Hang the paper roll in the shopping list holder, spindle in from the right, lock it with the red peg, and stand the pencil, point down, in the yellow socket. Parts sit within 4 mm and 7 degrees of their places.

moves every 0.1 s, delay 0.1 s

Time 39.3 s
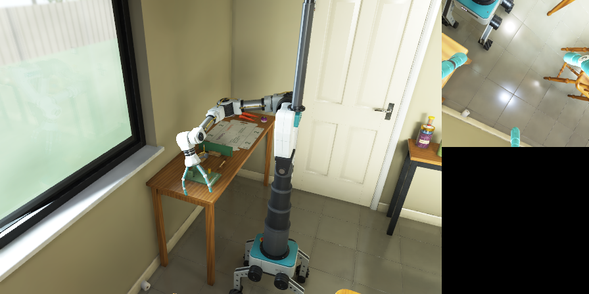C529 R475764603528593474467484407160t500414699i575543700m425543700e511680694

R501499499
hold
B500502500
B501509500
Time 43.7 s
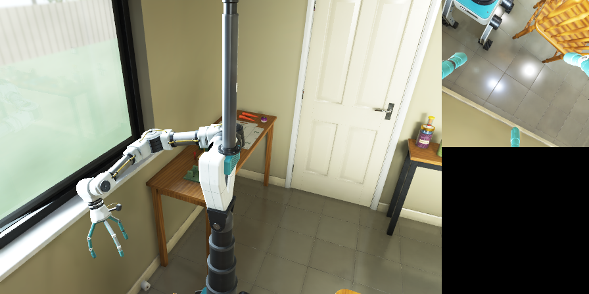C529 R387764495528592474467484407160t500414699i575543700m425543700e422680586

hold
Rt500506501i491495502m509495502
Ri489494503m511494503
Rt500506500i489494502m511494502
Rt500504500i489494502m511494502
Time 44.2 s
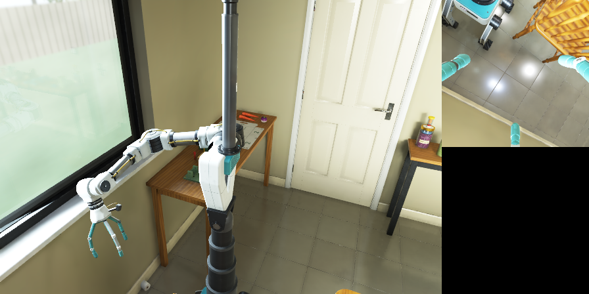C529 R387764495528592474467484407141t500420700i565538702m435538702e422680586

Rt500504500i489494502m511494502
Rt500505500i489494501m511494501
Rt500505500i489494501m511494501
Rt500504500i490494501m511494501
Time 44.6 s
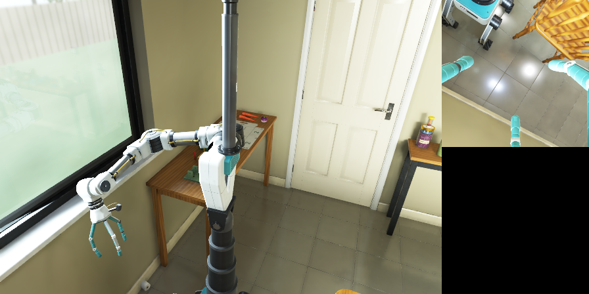C529 R387764495528592474467484407117t500426700i552530704m448530703e422680586

Ri490493500m510494500
Ri490493500m510494500
Ri489494500m510494500
Ri489494499m510494499
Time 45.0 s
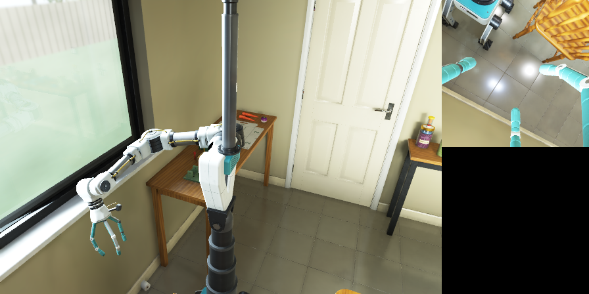C529 R387764495528592474467484407096t500428700i539522704m461523704e422680586

Ri489494499m510494499
Ri490494499m510494499
Ri490494499m510494499
Ri490494498m509494498
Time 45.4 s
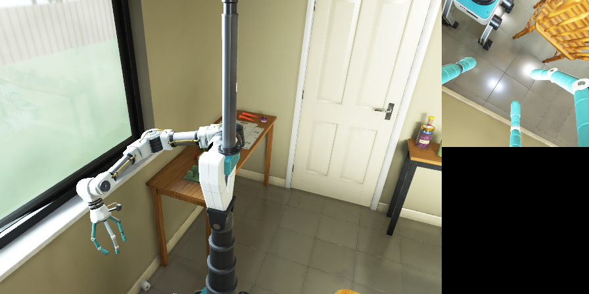C529 R387764495528592474467484407076t500428700i526515703m473516703e422680586

R501500499i491495498m509495498
Ri492495499m508495499
Ri493496500m507496500
Ri493496500m506496500
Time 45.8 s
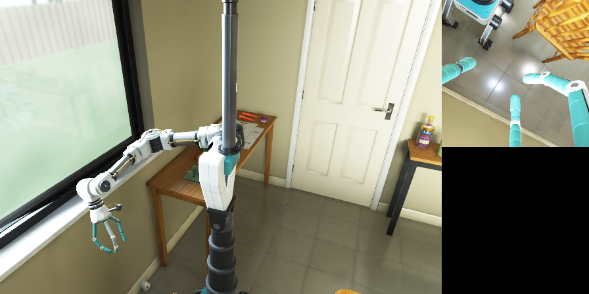C529 R387764495528592474467484407060t500428700i515509701m484509701e422681586

Ri492496499m507496499
Ri492496498m507496499
Rm507496499
Ri497498499
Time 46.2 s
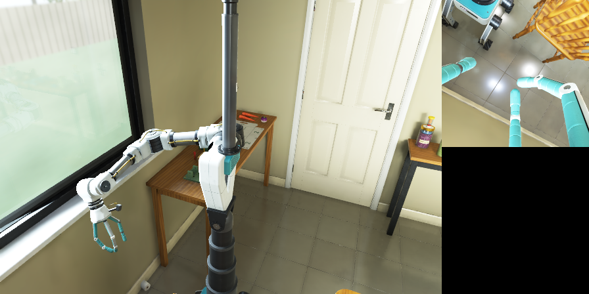C529 R387764495528592474467484407047t500428700i506504700m492505700e422681586

R500500496499502500500
R497501492498505500500e501509499
R494503487497509500500e503517499
R489505482495513500500e505526498
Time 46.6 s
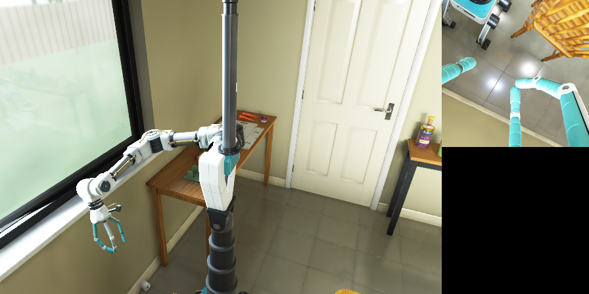C529 R386765493527592471463482409045t500428700i506503700m494503700e422683586

R486507478493518499500e507533498
R482509476492523498500e510539498
R479511477491528496500e513545498
R474513479490532495500e517550497
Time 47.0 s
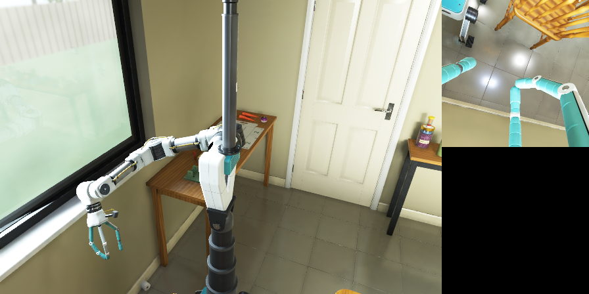C529 R379768485520588458441476423045t500428700i506503700m494503700e425695585

R471517483489536493500e521554496
R469522488488539490500e526557495
R468528496488542488500e530558494
R468535505488544485500e535559492
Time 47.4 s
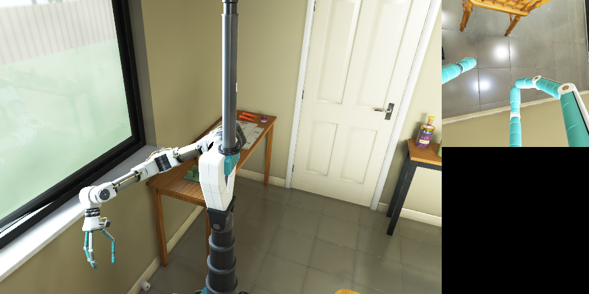C529 R368774479507580440412477459045t500428700i506503700m494503700e433714583

R470543515489546483500e540558491
R475553526490548481500e544557491
R479563538491549480500e547553491
R485575553493551478500e550550492
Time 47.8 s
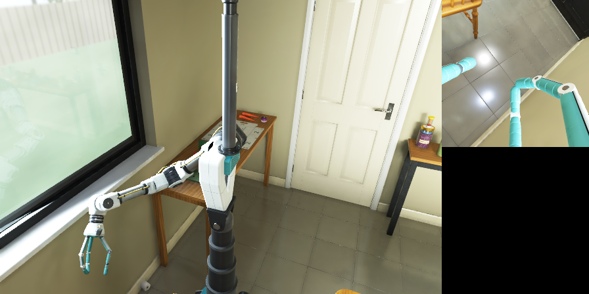C529 R358787484490573432400494507045t500428700i506503700m494503700e443728581

R493586567496552477500e551545492
R503594577499552476500e549539494
R513593581502549478500e545532496
R520586579503544480500e540526497
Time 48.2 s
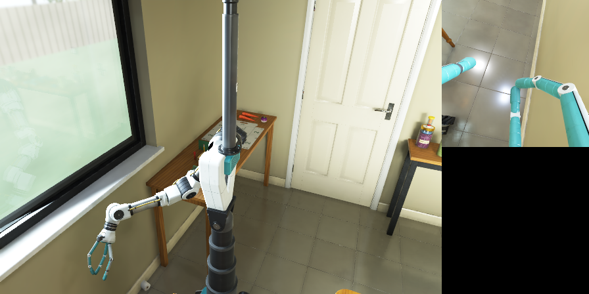C529 R355821512470577443430523567045t500428700i506503700m494503700e463747578

R525575572504538484500e535520498
R527563562504532487500
R526551551504525490500
R522538538504519492500
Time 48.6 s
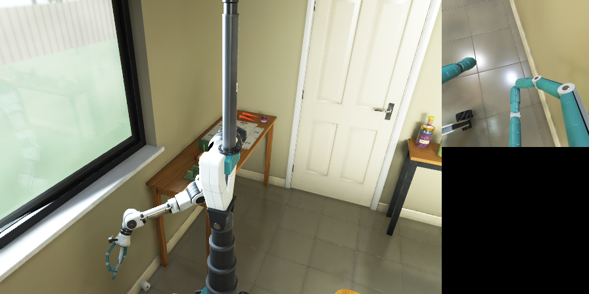C529 R363845536465584459467530589045t500428700i506503700m494503700e474753578

R516525525503513495500
R509513512502507497500
hold
R501500501
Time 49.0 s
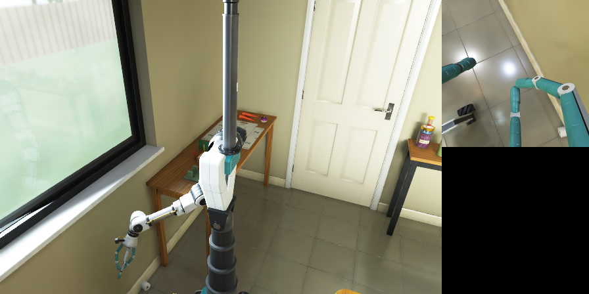C529 R367852543465587465478529593045t500428700i506503700m494503700e477754577

hold
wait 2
R499500507501503500500
R498503525503509499500
R498508551505517499500
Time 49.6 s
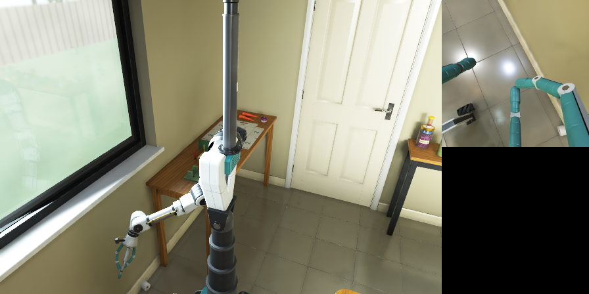C529 R367852544464587466480528594045t500428700i506503700m494503700e478754577

R501512578508525498500e509504504
R507514602511532498500e513505504
R517515617513537498500e515506503
R527514622514539498500e516506504
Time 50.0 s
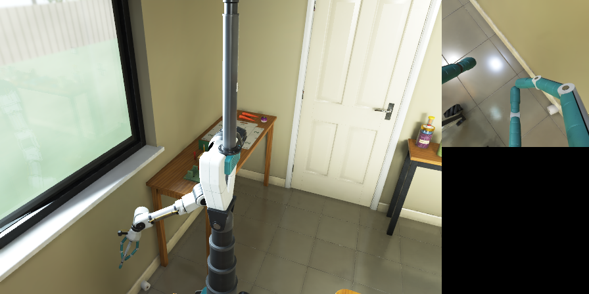C529 R367856568460590482504521598045t500428700i506503700m494503700e480755579

R536513618514538499500e516505503
R540509605513533499500e515505503
R539507584511527500500e513504502
R530503559509519500500
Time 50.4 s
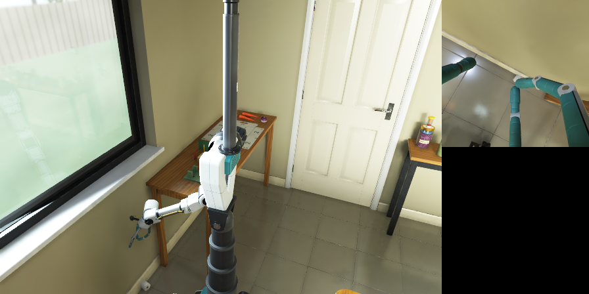C529 R378861614461591516549506587045t500428700i506503700m494503700e487758581

R519501533506512500500
R508499514
hold
hold
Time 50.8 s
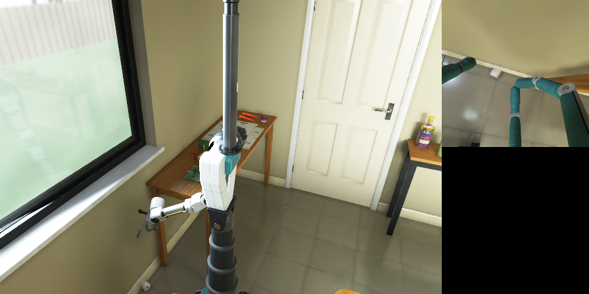C529 R385862627464590527561501579045t500428700i506503700m494503700e488758581

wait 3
R500498499
hold
hold
R500499499
R500501499e498503497
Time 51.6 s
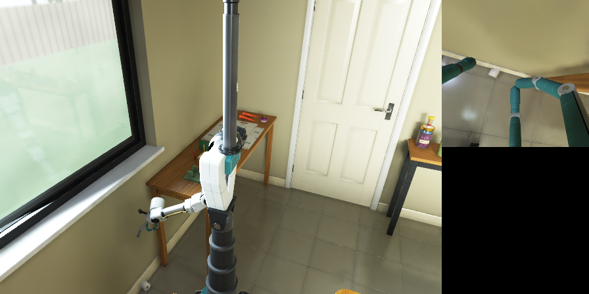C529 R385862627465589527561500579045t500428700i506503700m494503700e488758581

R500505499e497507494
R501509499e496511492
R501513499e496515492
R501518499e496519493
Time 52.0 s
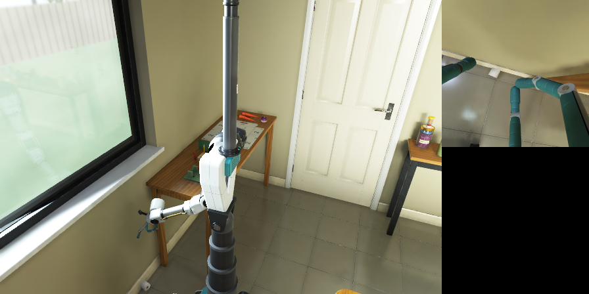C529 R385865627465590527561500579045t500428700i506503700m494503700e487761578

R501522499e496523493
R500525499e495525493
R500528500e494525494
R501531500e493525495
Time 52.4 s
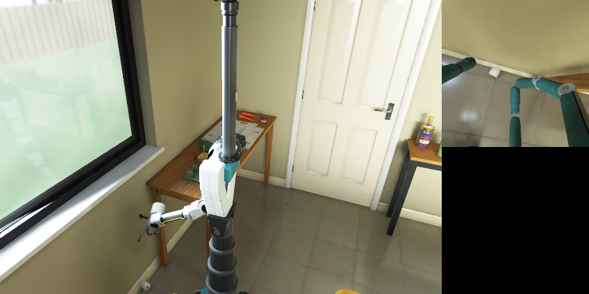C529 R385874627465590527561500579045t500428700i506503700m494503700e486769576

R501530499e494525496
R501527499e496526496
R501525499e498527496
R501524499e498527496
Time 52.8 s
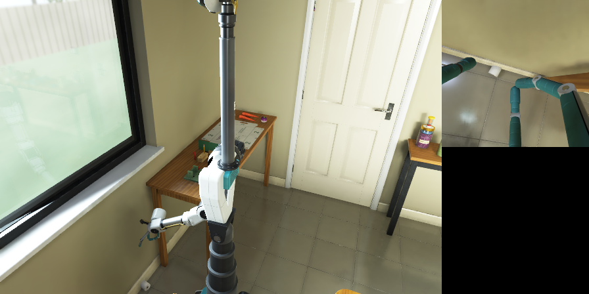C529 R385884627465590527561500579045t500428700i506503700m494503700e484778574

R501525498e497527497
R501524499e498526497
R501524499e498526497
R501525499e497526497
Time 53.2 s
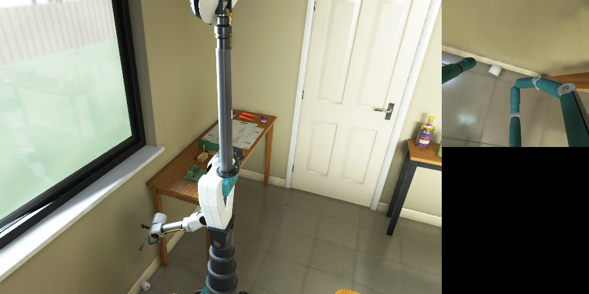C529 R385893627465590527561500579045t500428700i506503700m494503700e484787572

R501525499e497526497
R501524499e497526497
R501524499e498526497
R501524499500500499500e498526497
